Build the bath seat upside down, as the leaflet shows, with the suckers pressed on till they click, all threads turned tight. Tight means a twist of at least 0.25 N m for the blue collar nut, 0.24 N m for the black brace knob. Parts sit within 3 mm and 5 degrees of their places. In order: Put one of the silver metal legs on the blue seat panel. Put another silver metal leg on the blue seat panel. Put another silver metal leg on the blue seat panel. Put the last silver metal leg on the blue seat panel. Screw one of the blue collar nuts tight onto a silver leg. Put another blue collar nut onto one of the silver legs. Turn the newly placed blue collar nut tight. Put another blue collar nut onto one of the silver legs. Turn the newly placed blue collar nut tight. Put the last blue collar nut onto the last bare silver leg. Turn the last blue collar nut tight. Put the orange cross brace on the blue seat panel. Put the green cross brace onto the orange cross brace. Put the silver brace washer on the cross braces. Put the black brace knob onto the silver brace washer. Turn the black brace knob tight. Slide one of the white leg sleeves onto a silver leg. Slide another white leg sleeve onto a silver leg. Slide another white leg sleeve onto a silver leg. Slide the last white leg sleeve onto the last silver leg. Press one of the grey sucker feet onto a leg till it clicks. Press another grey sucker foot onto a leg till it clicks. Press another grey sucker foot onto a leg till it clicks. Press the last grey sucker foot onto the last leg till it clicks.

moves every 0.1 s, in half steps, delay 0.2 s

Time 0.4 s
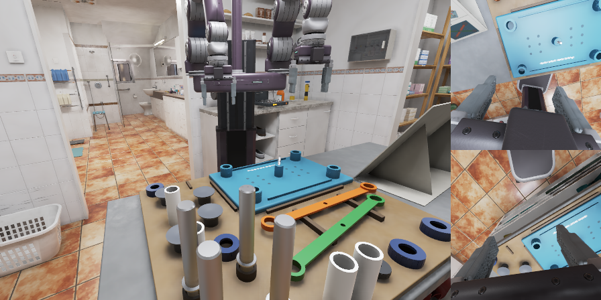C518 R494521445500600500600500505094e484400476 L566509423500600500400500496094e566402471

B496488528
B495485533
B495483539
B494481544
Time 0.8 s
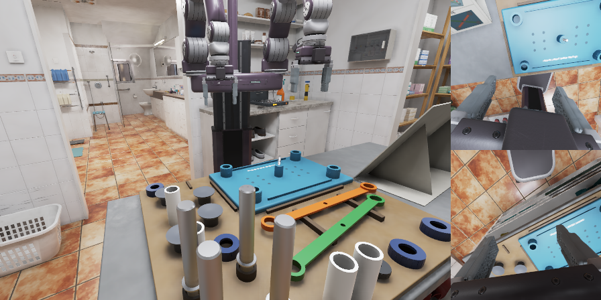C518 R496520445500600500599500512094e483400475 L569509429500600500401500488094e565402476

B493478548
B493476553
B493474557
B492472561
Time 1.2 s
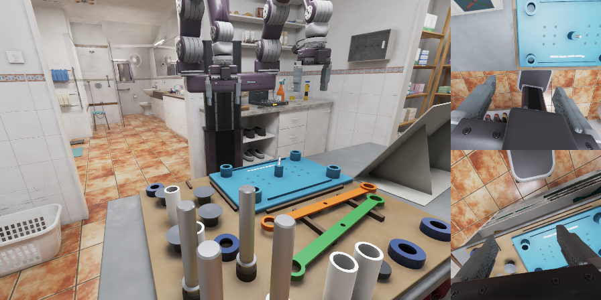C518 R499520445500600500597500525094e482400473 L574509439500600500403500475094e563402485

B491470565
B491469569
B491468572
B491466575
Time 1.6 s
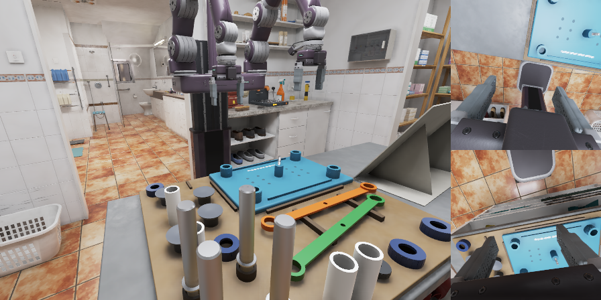C518 R503520446500600500590500543094e481400470 L577509454500600500410500457094e559402496

B491465577
B490464580
B490463582
B490462583
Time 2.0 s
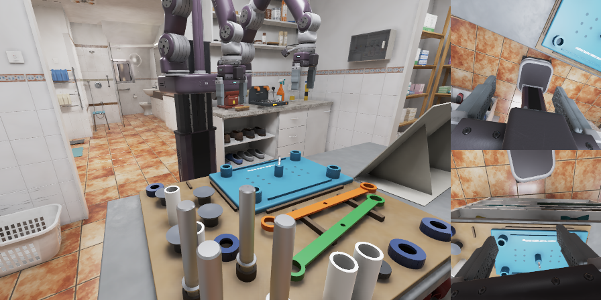C518 R507520447500600500578500563094e481400466 L578509472500600500422500438094e550402509

B490462585
B489461586
B489461586
B490461585
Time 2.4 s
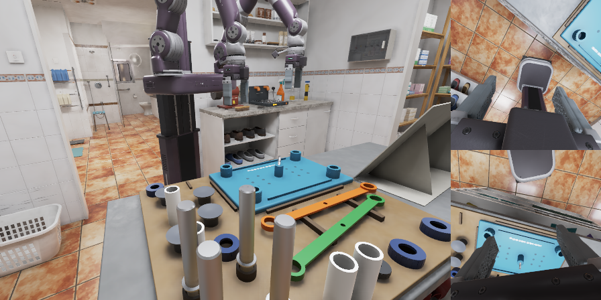C518 R511520450500600500562500578094e481400462 L575509490500600500438500422094e538402521

B490461585
B490462585
B490462584
B490463582
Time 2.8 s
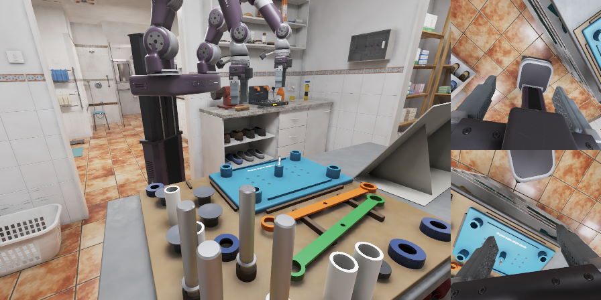C518 R515520455500600500537500593094e483400458 L564509512500600500463500407094e522402530

B490464580
B491464579
B491466576
B491467573
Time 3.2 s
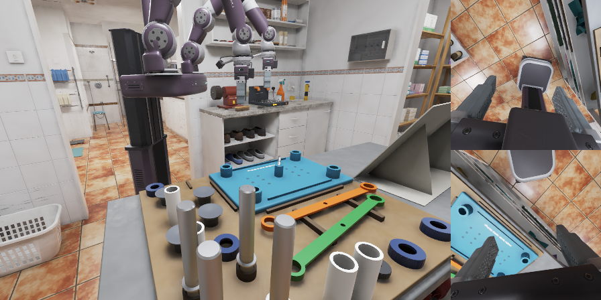C518 R518520460500600500512500599094e485400455 L551509527500600500487500401094e506402534

B491468569
B491470566
B492472563
B492474559
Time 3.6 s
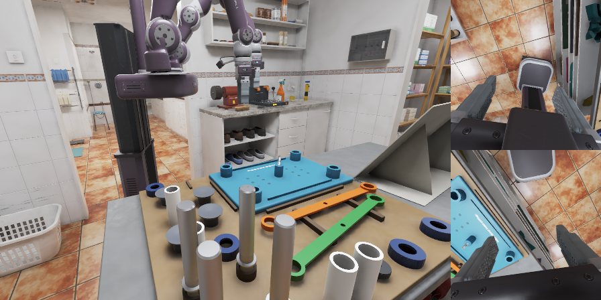C518 R519521464500600500491500600094e488400452 L537509537500600500509500400094e490402534

B493476554
B493478549
B494480545
B495482540
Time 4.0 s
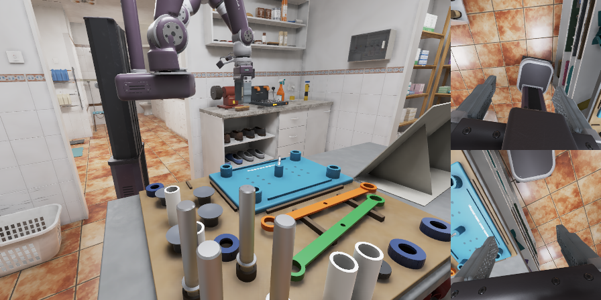C518 R519520468500600500473500596094e491400451 L524509543500600500526500404094e478402532

B495484535
B495487530
B496489525
B498491519
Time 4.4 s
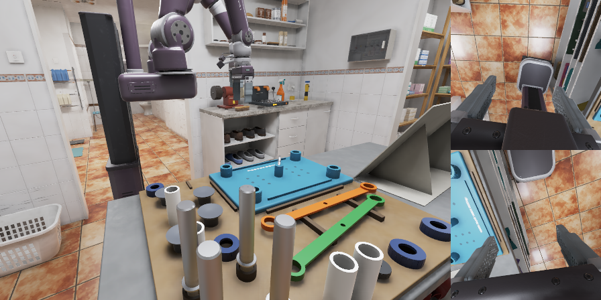C518 R518521470500600500462500593094e493400450 L515509545500600500537500407094e470402529

B498494513
B499497507
hold
hold
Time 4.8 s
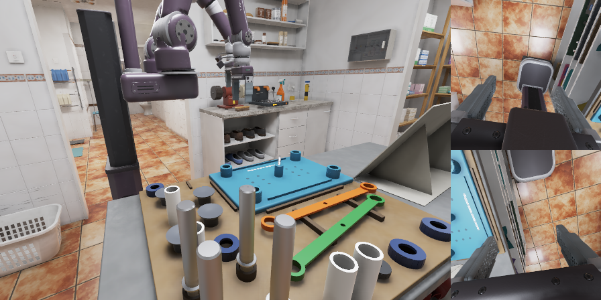C518 R518521471500600500458500591094e494400450 L511509546500600500542500409094e466402527

hold
hold
hold
R499502498 L499500498
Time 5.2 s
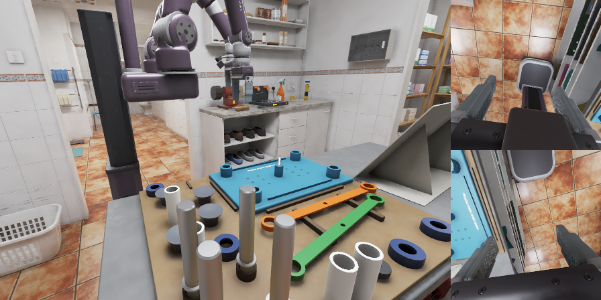C518 R518520472500600500457500590094e494400450 L510509546500600500542500409094e466402527

R499510498e500512500 L499510498e500512500
R497520499e499524498 L497522499e500524500
R497522499e497524499 L497522499e500526500
R497512499e500514500 L497510499e500514500
hold
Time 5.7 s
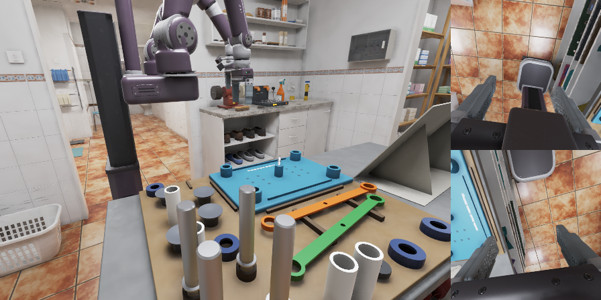C518 R518523472500600500457500590094e494403450 L510512546500600500542500409094e466404527

hold
hold
hold
R499500479500500500460
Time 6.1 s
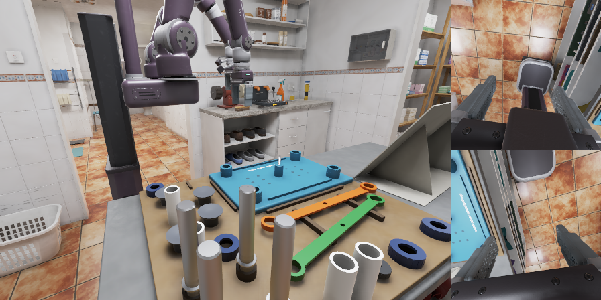C518 R518525472500600500457500590094e494405450 L510513546500600500542500409094e466406527

R499502456500500500460
R498502429500500500471
R497502410
R495504398499502498500
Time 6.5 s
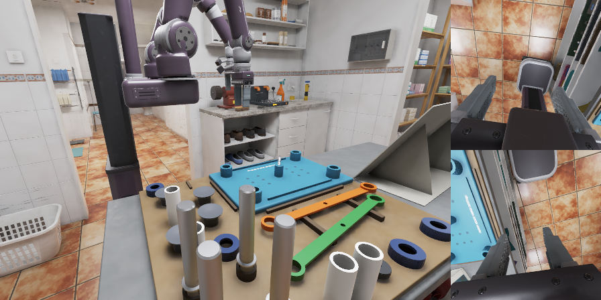C518 R518525467500600500457500590054e494404448 L510513546500600500542500409094e466406527

R495504393
R495504393
R496504395e502500442
R495504393e497504439
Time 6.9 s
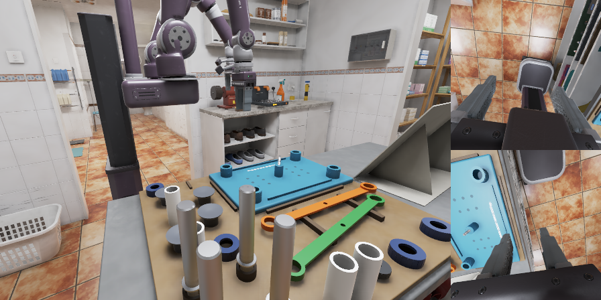C518 R518526443500600501458499591045e495402436 L510513546500600500542500409094e466406527

R493504392
R491502393496502501500
R491502393
R489504393
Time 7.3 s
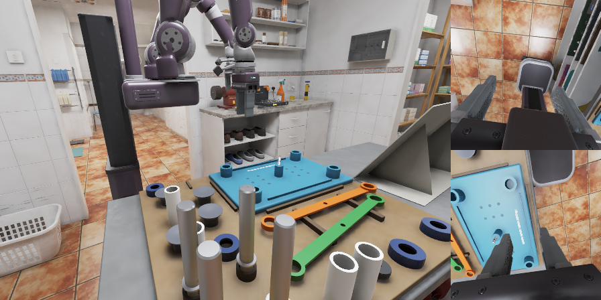C518 R517527421500600501458499591045e495403423 L510513546500600500542500409094e465407527

R485504395
R483502394497502499500
R481504394
R478504393
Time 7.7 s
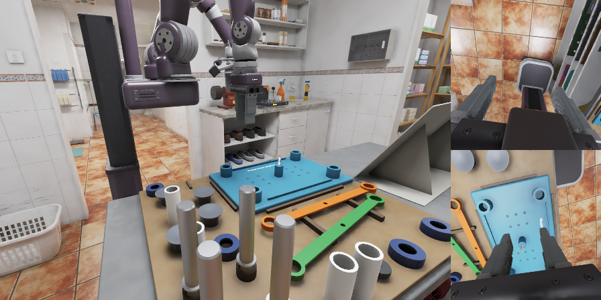C518 R515528398500600501459499591045e495404409 L510513546500600500542500409094e466407527

R476504394
R475504394 L498500501
R472502398496502501500
R470502398
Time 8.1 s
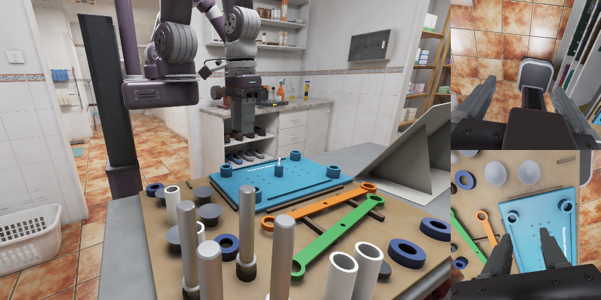C518 R510530375501600502460499592045e492406395 L510513546500600500542500409094e466407527

R467504397
R463504398
R461502399
R461502399496502501500
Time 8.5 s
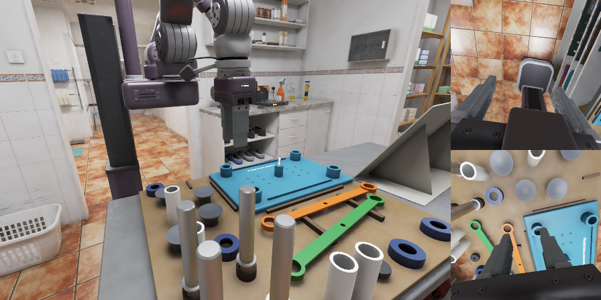C518 R504531353501600501461499592045e488411383 L510513546500600500542500409094e466407527

R462502401
R460502402
R460504402
R461502404
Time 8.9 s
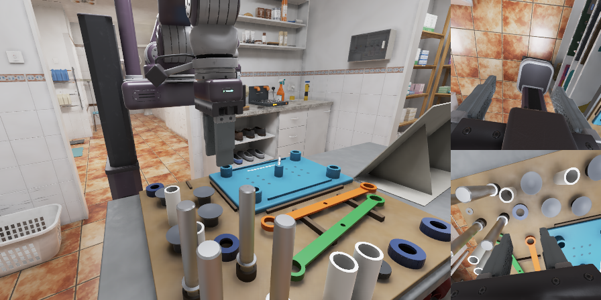C518 R495532331500600501462499592045e483416372 L510513546500600500542500409094e466407527

R466502410498502501500
R473502431
R481500454
R489498476
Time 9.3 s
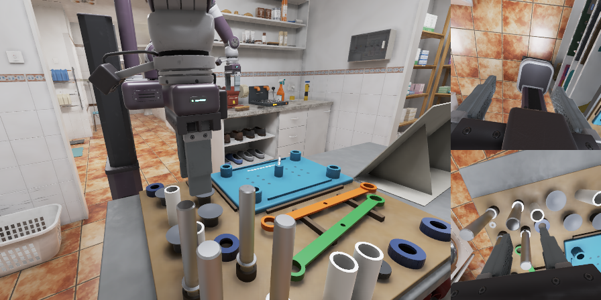C518 R488533312500600501463499593045e478425361 L510513546500600500542500409094e466407527

hold
R498498501497500499500
hold
hold
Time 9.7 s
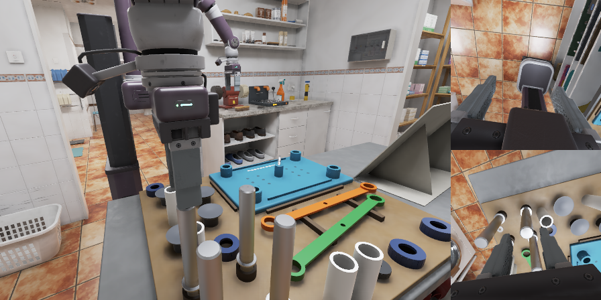C518 R486533307500600501463499593045e476428358 L510513546500600500542500409094e466407527

hold
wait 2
R499496504
hold
hold
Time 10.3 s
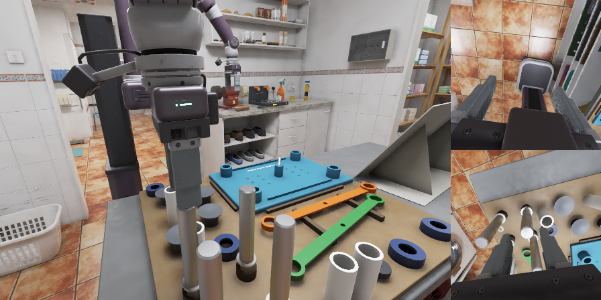C518 R486533307500600500463500593045e476428359 L510513546500600500542500409094e466407527

hold
R498512501
R498528501
R499540503
R499544503
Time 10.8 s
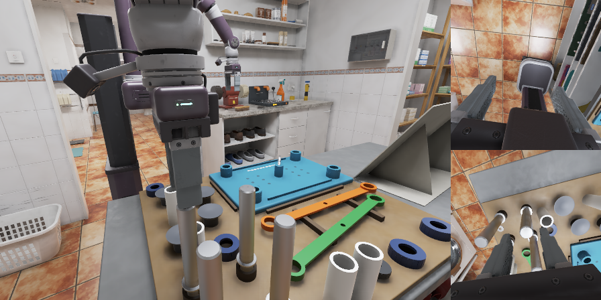C518 R486534307500600500463500593045e476429358 L510513546500600500542500409094e466407527

R499536503
R498524501
R499510503
R499502503
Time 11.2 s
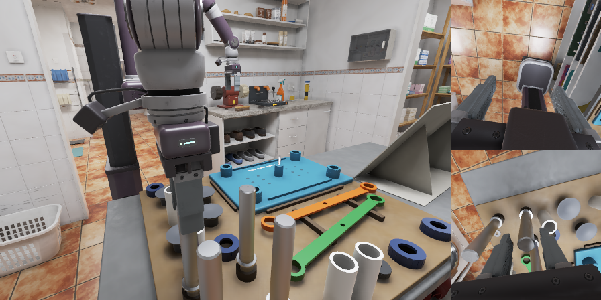C518 R486543307500600500463500593045e477434355 L510513546500600500542500409094e466407527

hold
hold
R498498501500500500460
R499498503500500500460
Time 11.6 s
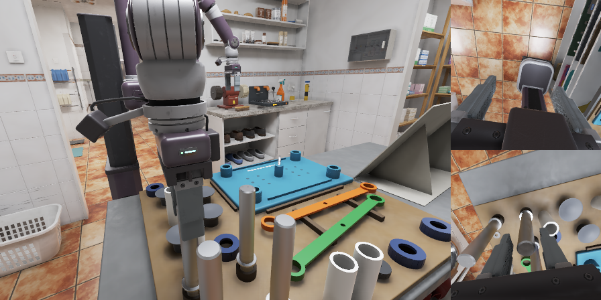C518 R486545308500600500463500593045e477435355 L510513546500600500542500409094e466407527

R499498503500500500460
R499498503500500500490
R499488503500500500490
R499468503500500500490
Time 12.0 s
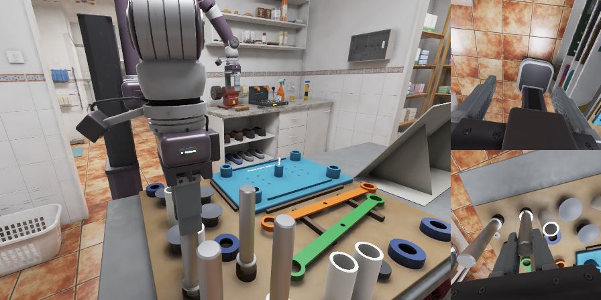C518 R486545307500600500463500593024e477435355 L510513546500600500542500409094e466407527

R498442501
R499418503
R502406510
R510402522
